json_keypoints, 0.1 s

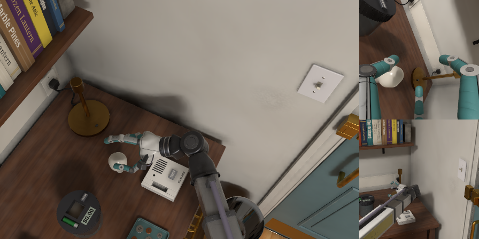R 426 615 165, -32 88 -34, 75 45 47, 89, tips 0 -52 147, 45 26 147, -45 26 147. Camera 84 285 1161, 46 18 -87, 44 -90 4
{"arm": {"points": [464.2, 508.7, 206.1, 385.1, 590.2, 139.4, 467.0, 639.5, 190.9], "thumb": [0.0, -52.3, 146.9], "index": [45.4, 25.9, 146.7], "middle": [-45.3, 26.1, 146.8]}}

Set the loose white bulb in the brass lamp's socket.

{"arm": {"points": [464.2, 508.7, 203.7, 385.0, 590.3, 137.0, 467.1, 639.6, 189.0], "thumb": [0.0, -52.6, 146.9], "index": [45.5, 25.8, 146.7], "middle": [-45.4, 25.7, 146.7]}}
